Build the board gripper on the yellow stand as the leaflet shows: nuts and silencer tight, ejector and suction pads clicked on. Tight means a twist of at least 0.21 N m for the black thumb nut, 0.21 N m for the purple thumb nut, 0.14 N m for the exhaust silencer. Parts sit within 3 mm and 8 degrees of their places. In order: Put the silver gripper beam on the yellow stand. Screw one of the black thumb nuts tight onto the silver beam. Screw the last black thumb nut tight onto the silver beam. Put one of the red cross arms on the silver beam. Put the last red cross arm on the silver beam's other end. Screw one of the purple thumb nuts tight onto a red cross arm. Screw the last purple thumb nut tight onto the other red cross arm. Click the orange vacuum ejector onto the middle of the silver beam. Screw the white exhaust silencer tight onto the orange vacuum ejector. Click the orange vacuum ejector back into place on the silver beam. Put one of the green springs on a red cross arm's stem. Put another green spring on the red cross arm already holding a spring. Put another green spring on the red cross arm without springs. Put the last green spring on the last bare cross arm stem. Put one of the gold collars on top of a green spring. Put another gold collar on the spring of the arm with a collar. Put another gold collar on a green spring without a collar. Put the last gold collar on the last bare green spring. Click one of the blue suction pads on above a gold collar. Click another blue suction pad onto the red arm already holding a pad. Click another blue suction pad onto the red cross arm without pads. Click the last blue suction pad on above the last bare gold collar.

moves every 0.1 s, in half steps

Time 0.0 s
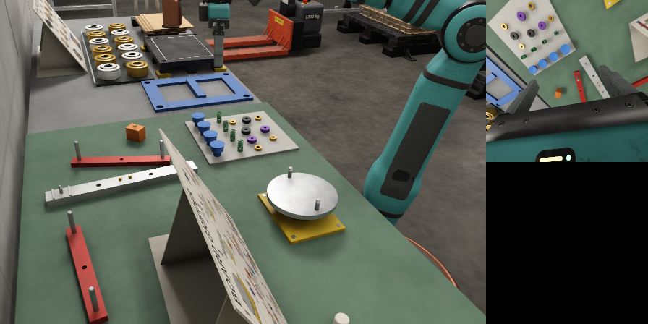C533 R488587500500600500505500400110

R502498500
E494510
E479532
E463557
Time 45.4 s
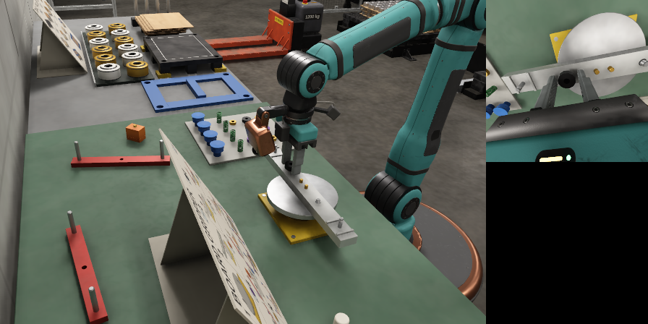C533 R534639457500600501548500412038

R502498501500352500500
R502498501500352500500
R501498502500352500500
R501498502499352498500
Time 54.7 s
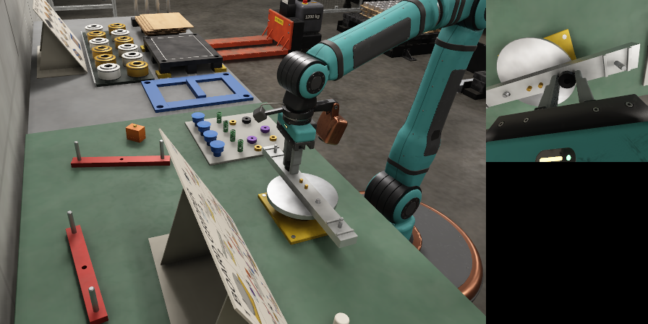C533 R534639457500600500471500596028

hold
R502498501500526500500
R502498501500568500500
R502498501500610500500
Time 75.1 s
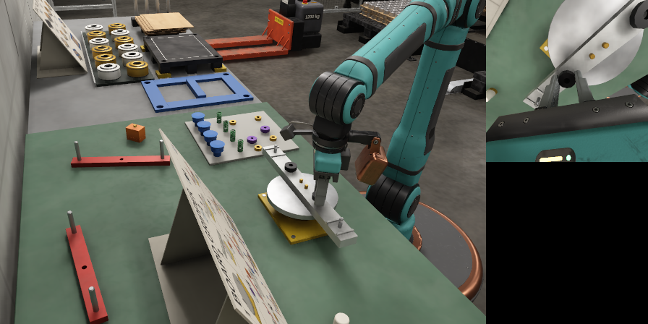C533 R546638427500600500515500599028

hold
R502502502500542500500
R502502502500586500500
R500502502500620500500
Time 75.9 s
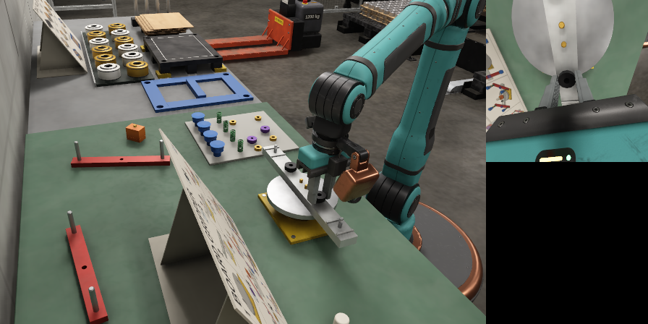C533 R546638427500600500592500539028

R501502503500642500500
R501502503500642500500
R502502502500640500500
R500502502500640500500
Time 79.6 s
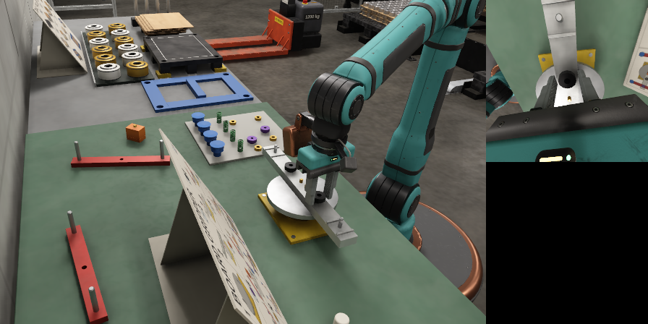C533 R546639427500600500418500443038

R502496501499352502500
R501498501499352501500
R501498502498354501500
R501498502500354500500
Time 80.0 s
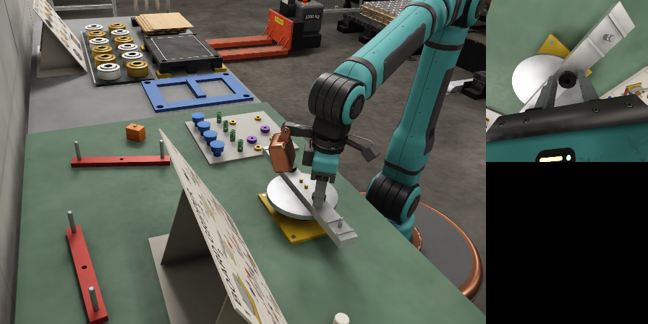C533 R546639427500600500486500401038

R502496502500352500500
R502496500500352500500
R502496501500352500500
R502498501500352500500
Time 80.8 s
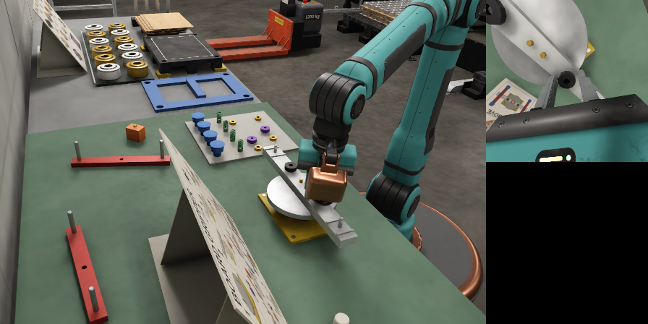C533 R546639427500600500600501493038

R500498502500354498500
R500498502500352498500
R502498501500352500500
R502498501500352500500
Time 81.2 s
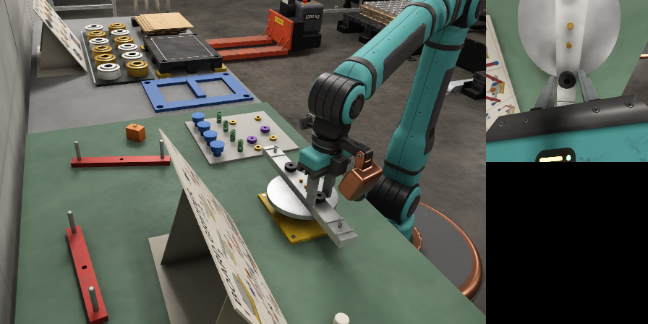C533 R546639427500600500573500568038

R501498501500352500500
R501498502500352500500
R501498502500352500500
R502498502500352500500
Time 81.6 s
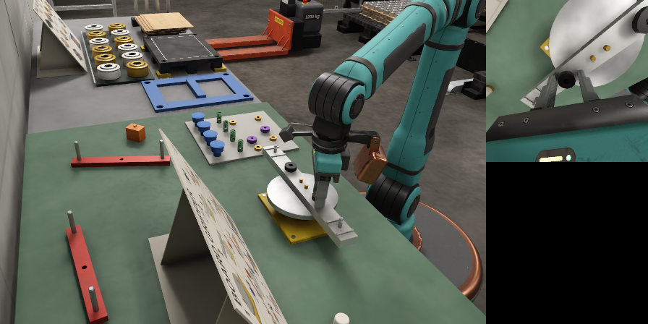C533 R546639427500600500499500600038

R502498502502378500500
R502498500502422500500
hold
R502498501500486500500
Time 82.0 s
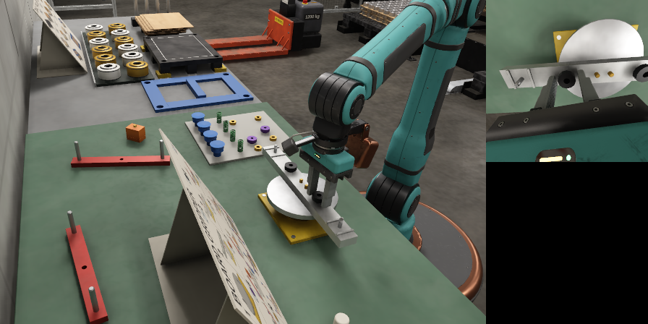C533 R546639427500600500448500586038

R501498503500496500482
hold
hold
hold
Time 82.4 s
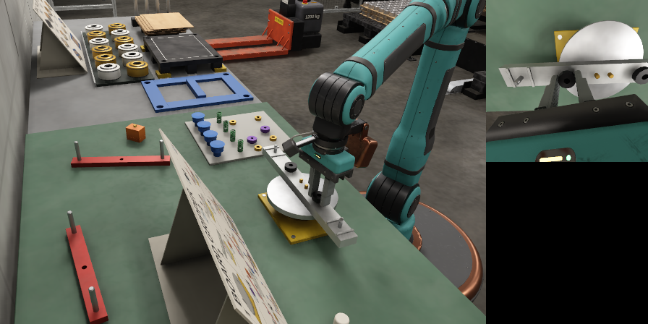C533 R546639427500600500447500585028

R502496501500526500500
R502498501500568500500
R501498503500610500500
R501498503500634500500
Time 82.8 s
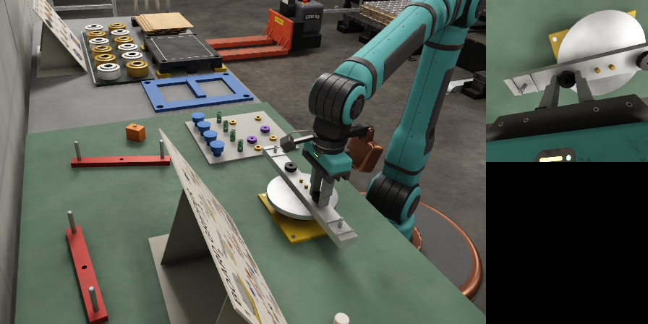C533 R546639427500600500465500594028

R499498502500644500500
R500498502500646500500
R500498502500646500500
R501498502500648500500
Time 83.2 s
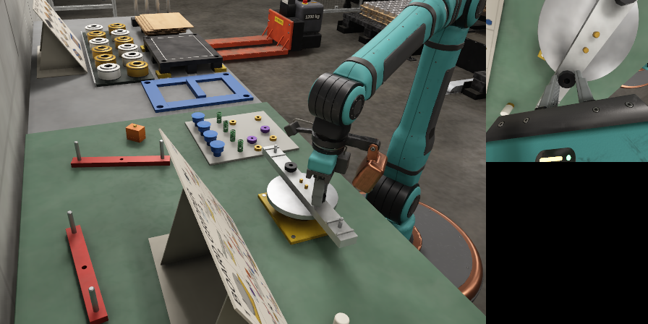C533 R546639427500600500551500586028

R501498502498648501500
R500498503499648501500
R500498503500648500500
R501498503500648500500
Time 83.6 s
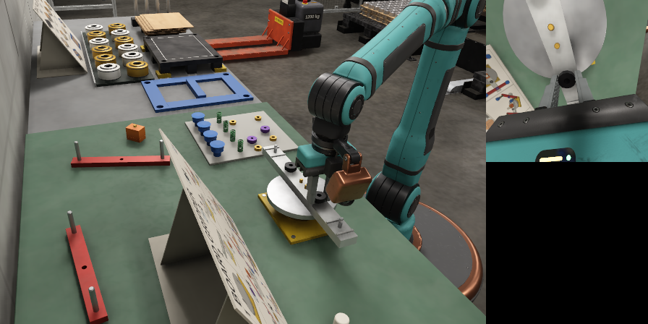C533 R546639427500600500598500521028

R501498504500648500500
R502498504500648502500
R503498504500648500500
R502498504500648500500
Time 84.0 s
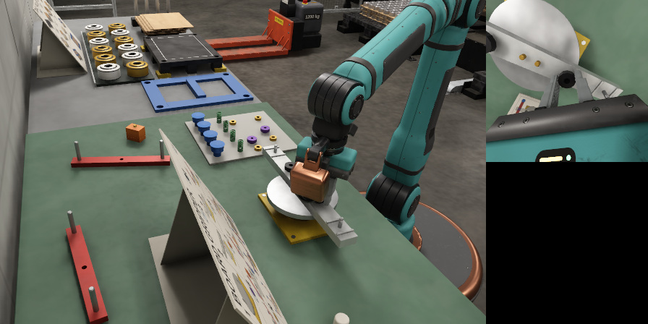C533 R545639427500600500582500443028

R502498503500646500500
R503498503500646500500
R502498504500648500500
R503498503500648500500
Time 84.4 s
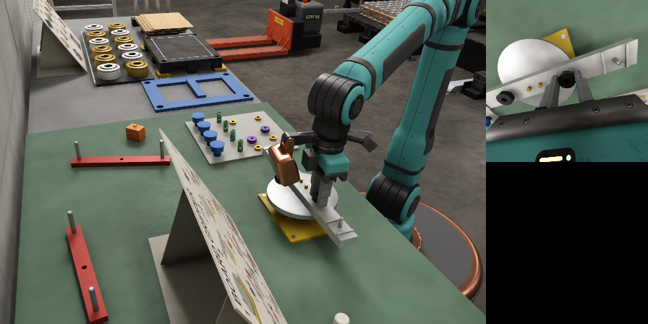C533 R545639427500600500514500401028

R504498503500648500500
R502498502500648500500
R502498501500648500500
R503498501500648500500
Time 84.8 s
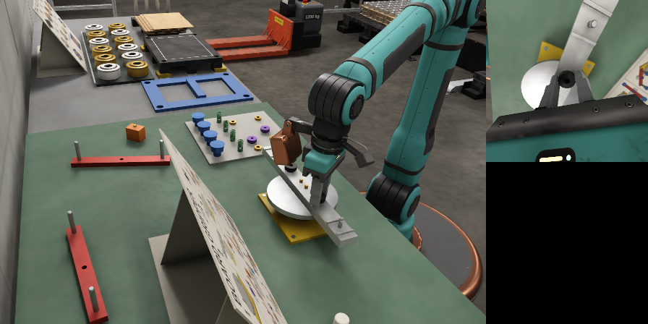C533 R545639427500600500437500422028

R501498502500648500500
R502498501500648500500
R502498501500646500500
R502498501500646500500
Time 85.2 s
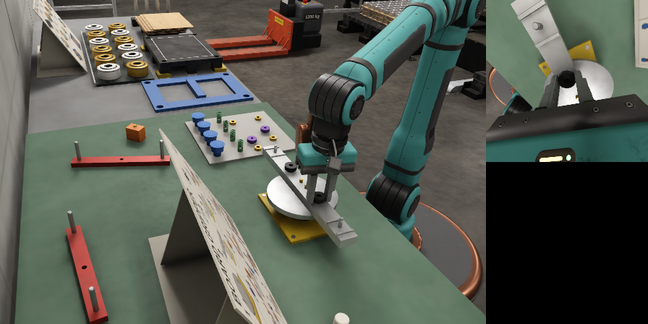C533 R546639427500600500401500483028

R502498502500622500500
R502498502500580500500
hold
hold
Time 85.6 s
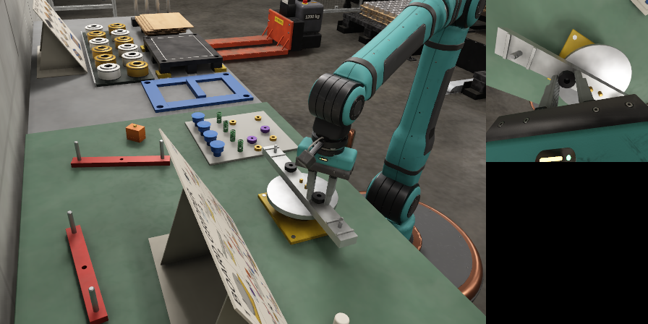C533 R546639427500600500411500545028

hold
hold
R501496502500500500510
hold
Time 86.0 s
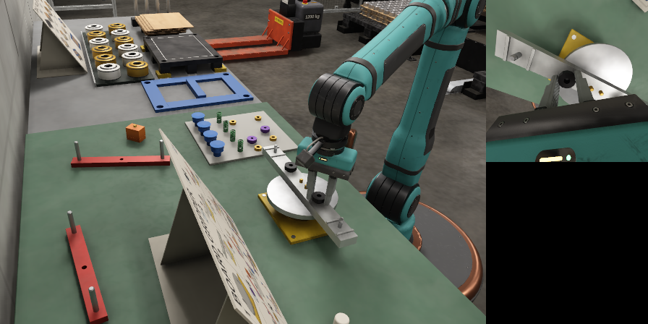C533 R546639427500600500412500547036

hold
hold
R501498502500494500500
R501498502500456500500
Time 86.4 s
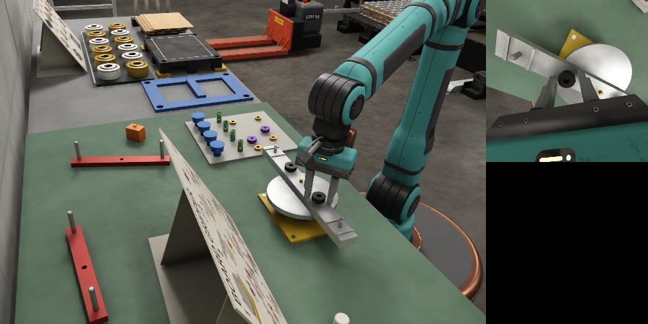C533 R546639427500600500411500545038

R501498502500410500500
R503498501500376500500
R502498501500360500500
R502498500500354500500
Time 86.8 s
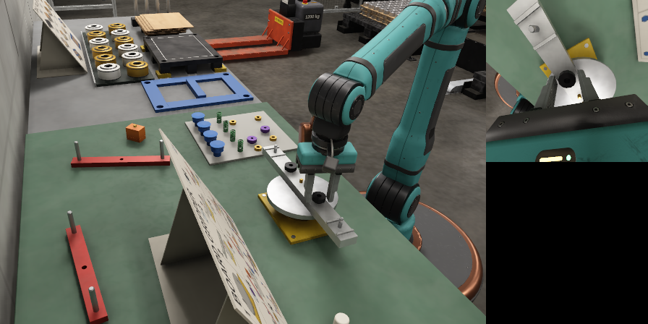C533 R546639427500600500402500481038

R502498500500352500500
R502498501500352500500
R501498503500352500500
R500498503500352500500
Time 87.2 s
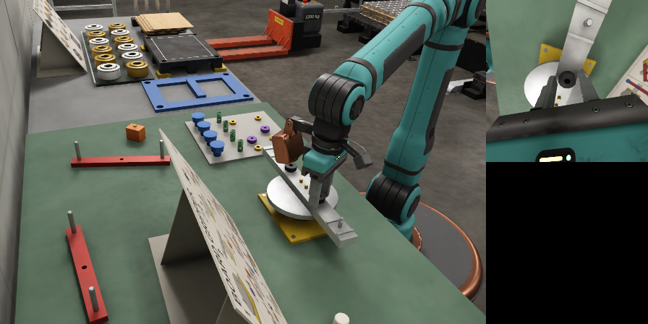C533 R546639427500600501447501415038

R501498502498352501500
R501498502498354501500
R502498501498354500500
R502498502500354500500
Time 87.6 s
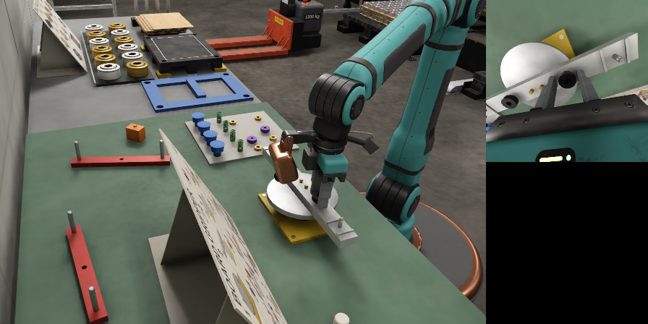C533 R546639427500600500526500403038

R502498502500352500500
R501498503500352500500
R502496501500352500500
R501496501500352500500
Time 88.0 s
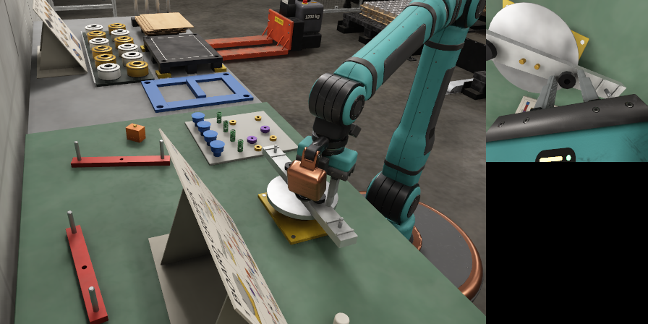C533 R546639427500600500589500454038

R501498502500352500500
R501498502500352500500
R500498502500352500500
R500498502500354500500
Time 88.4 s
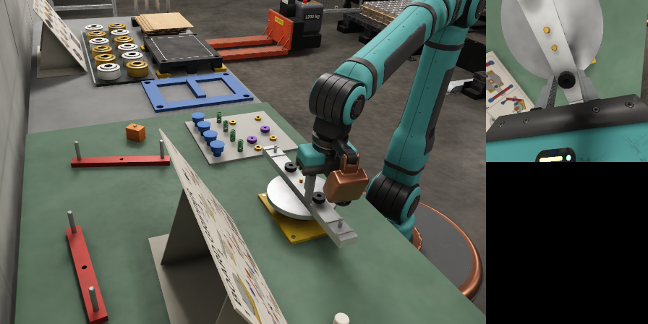C533 R546639427499600500594501534038

R502498500500354498500
R502498501501352498500
R502498501500352500500
R501498502500352500500
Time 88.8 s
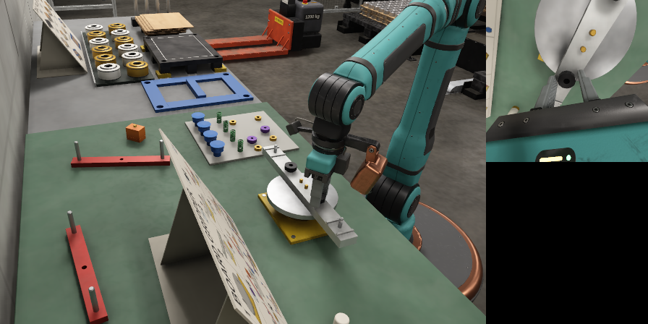C533 R546639427500600500539500592038

R501498502500352500500
R501498502500352500500
R500498500500360500500
R502498500500398500500
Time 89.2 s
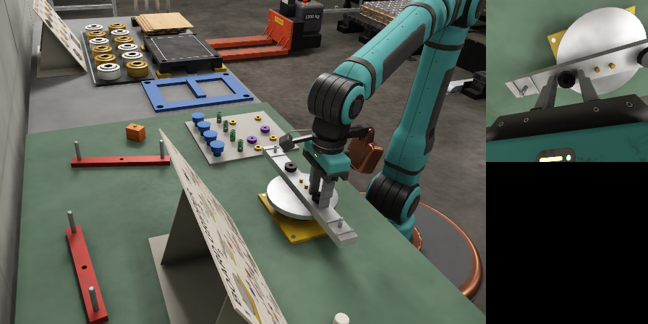C533 R546639427500600500470501595038

R502498501
hold
R501498503502494501482
hold
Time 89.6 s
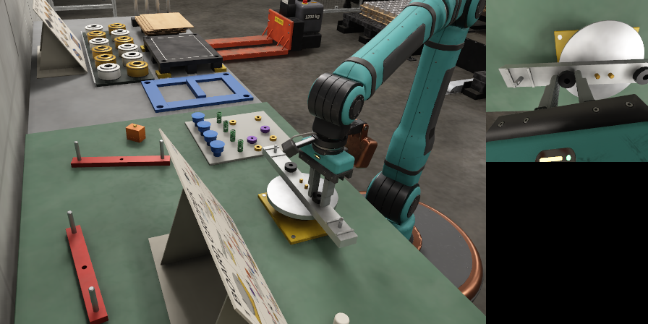C533 R546639427500600500447500585028

hold
hold
R501498503500508500500
R501498503500546500500
R501498503500590500500
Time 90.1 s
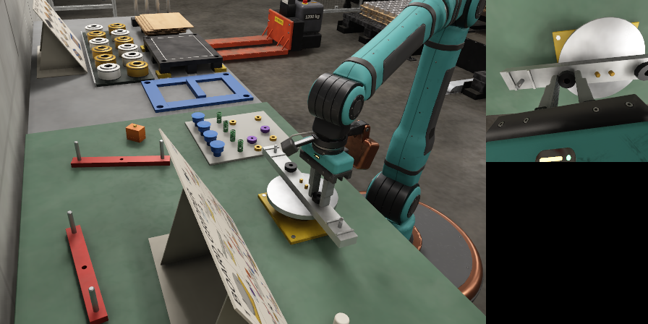C533 R546639427500600500458500591028

R501498503500624500500
R501498503500640500500
R502498502500646500500
R500498502500648500500
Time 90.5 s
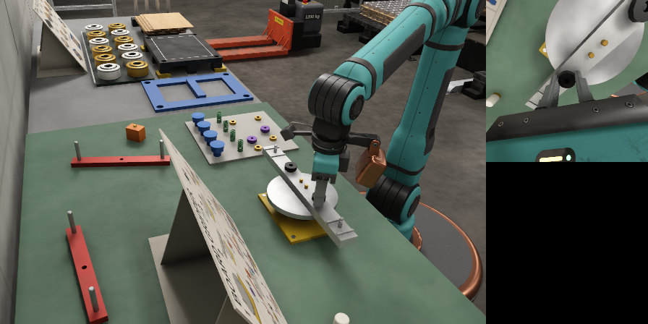C533 R546639427500600500531500595028

R500498502500648500500
R501498502500650500500
R501498502500650500500
R500498503500650500500
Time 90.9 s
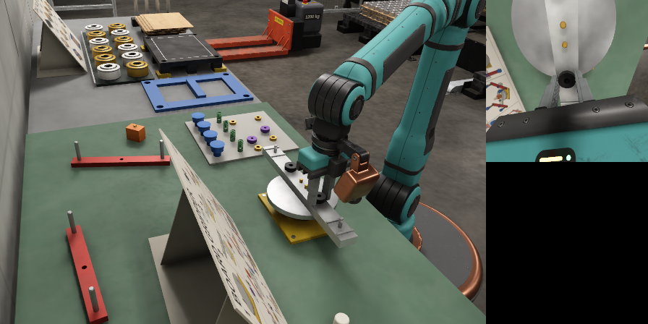C533 R546639427500600500591500541028

R501498503500648500500
R501498503500648500500
R502498504500648500500
R502498504500648500500
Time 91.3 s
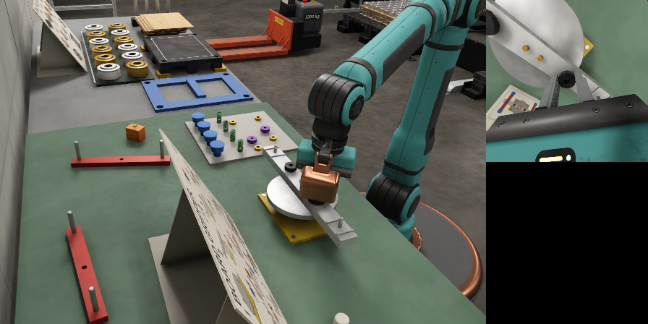C533 R546639427500600500596500470028

R501498504500648500500
R502498504500648500500
R503498503500648500500
R503498502500646500500
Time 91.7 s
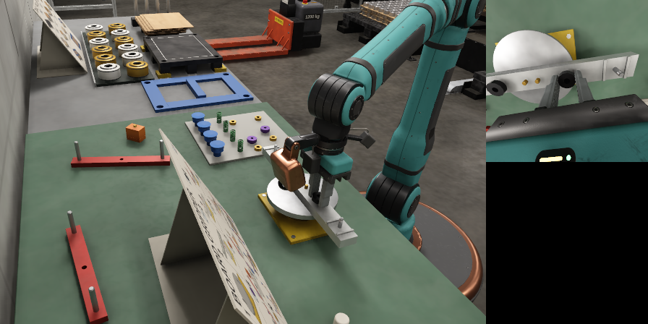C533 R545639427500600500534500406028

R503498504500646500500
R501498502500648500500
R502498502500648500500
R502498502500648500500
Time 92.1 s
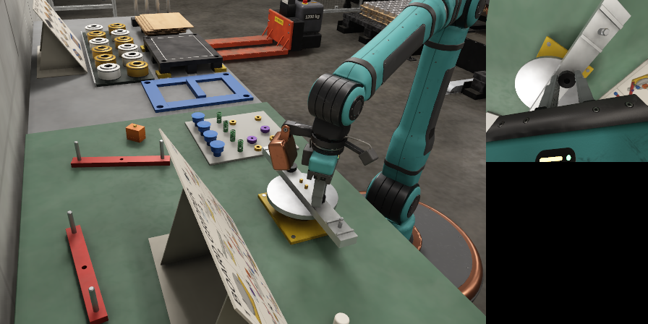C533 R545639427500600500454500411028

R503498501500648500500
R501498502500648500500
R501498501500648500500
R502498501500648500500
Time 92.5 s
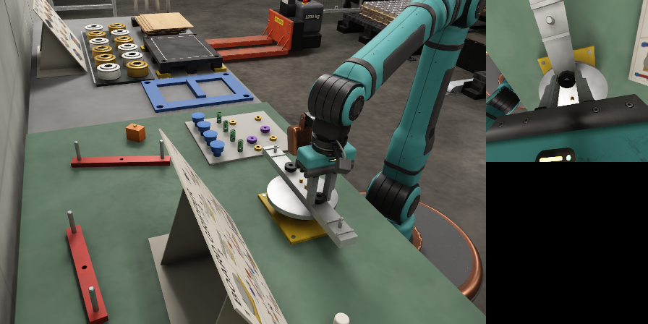C533 R546639427500600500404500473028

R502498501500648500500
R502498502500640500500
R502498502500602500500
hold
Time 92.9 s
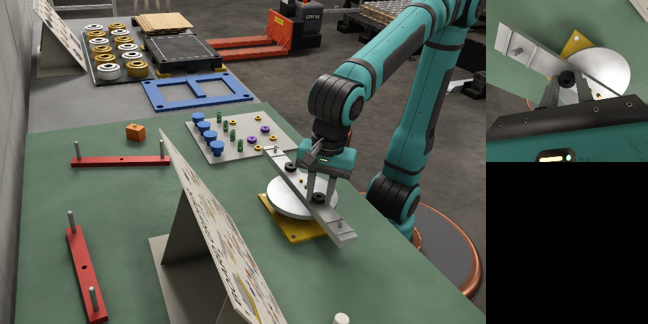C533 R546639427500600500409500542028

hold
hold
hold
hold
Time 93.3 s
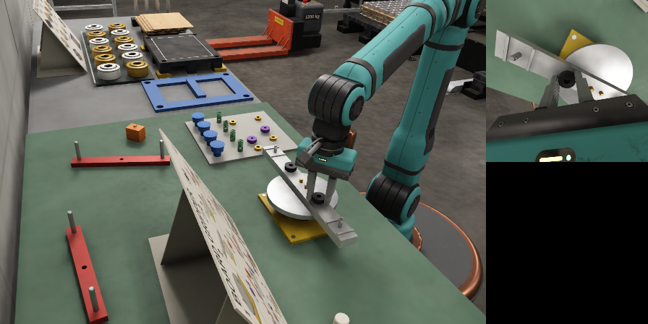C533 R546639427500600500412500547028

R501498502500500500510
hold
hold
hold
R501496502500476500500
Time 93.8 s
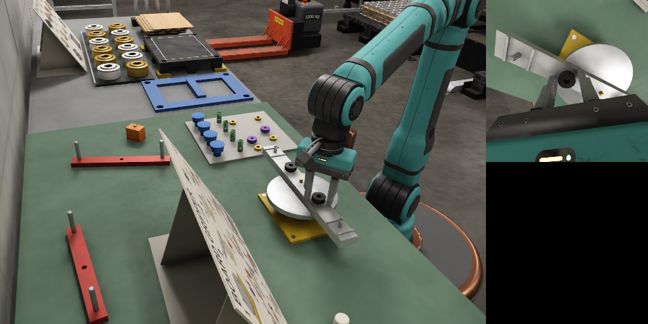C533 R546639427500600500412500547038

R501496502500432500500
R501498502500392500500
R503498501500366500500
R502498502498356500500
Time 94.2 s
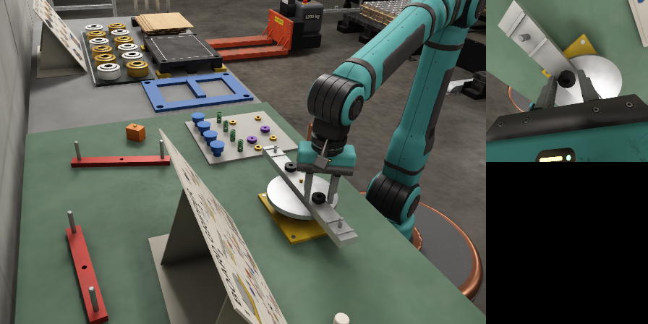C533 R545639427500600500401500511038

R502498500498354500500
R502498500500354500500
R502498501499352502500
R502498501499352502500
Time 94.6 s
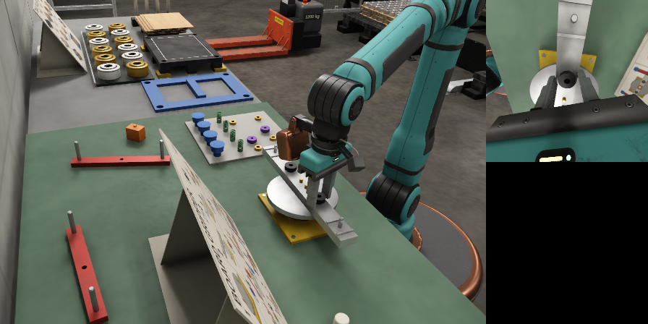C533 R546639427500600500431501428038

R501496501499352501500
R501496502500352500500
R501498502500352500500
R500498502500352500500
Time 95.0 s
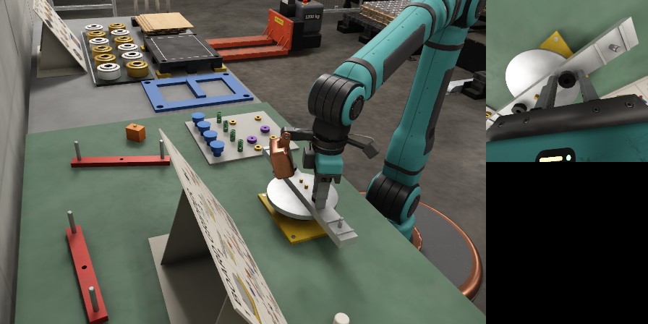C533 R546639427500600500506500400038

R502498502500354500500
R501498502500354500500
R501498503500354500500
R502498501500352500500
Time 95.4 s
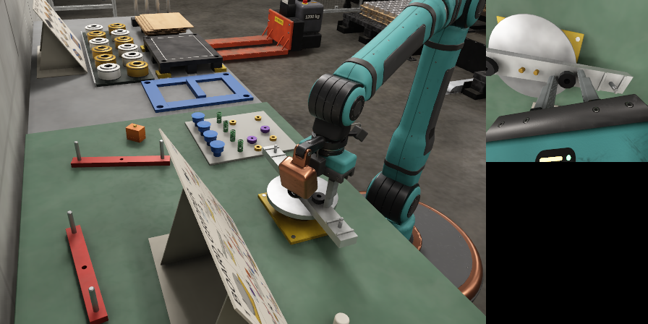C533 R546639427500600501577500436038

R501498502499352498500
R501498502499352498500
R501498502500352500500
R500498502500352500500
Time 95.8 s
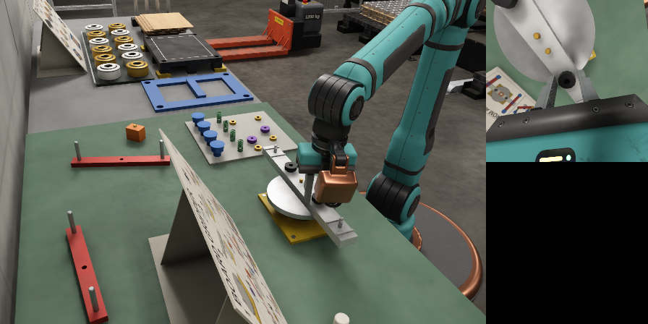C533 R546639427500600500600500503038

R502498502500352500500
R502498501500352500500
R502498501500354500500
R501496501500354500500
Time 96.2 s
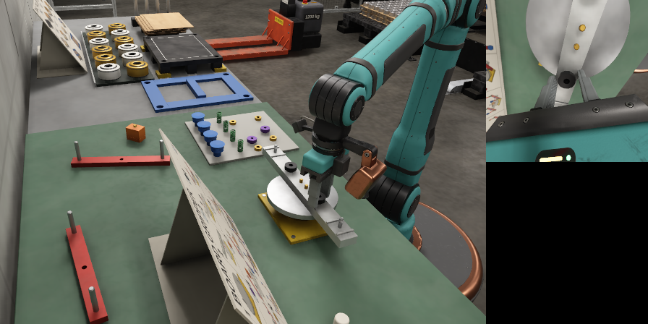C533 R546639427499600500557500582038

R501496502500352500500
R501498502502352499500
R500498502502352500500
R502498500502378500500
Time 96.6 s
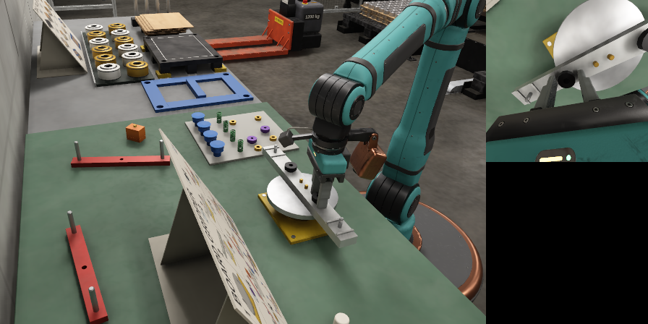C533 R546639427500600500479500598038

R502498500500422500500
R502498501500462500500
hold
R501498503500496500482
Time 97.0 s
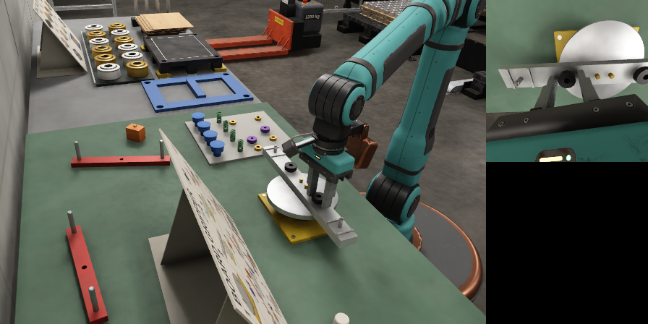C533 R546639427500600500447500585038

hold
hold
hold
R502498501500524500500
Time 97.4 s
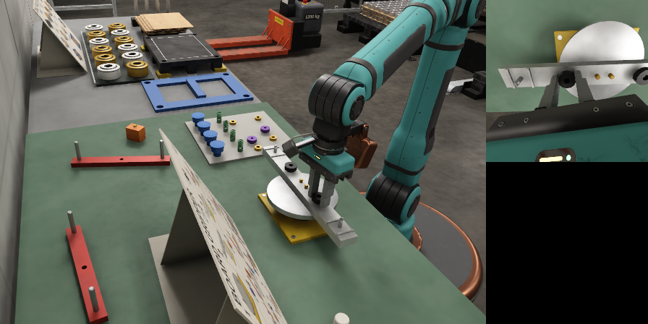C533 R546639427500600500447500585028

R502498501500568500500
R501498503500610500500
R501498503500634500500
R501498502500644500500
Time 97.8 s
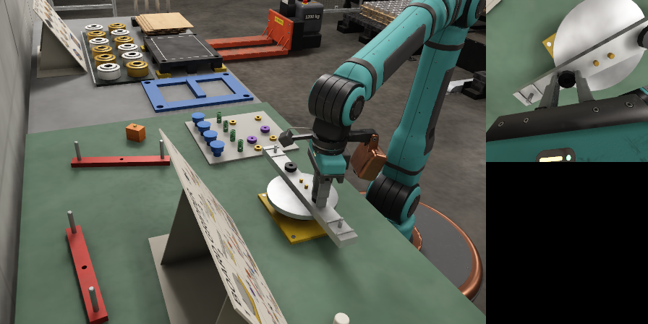C533 R546639427500600500502500600028

R502498502500646500500
R500498502500648500500
R501498502500648500500
R501498502500648500500
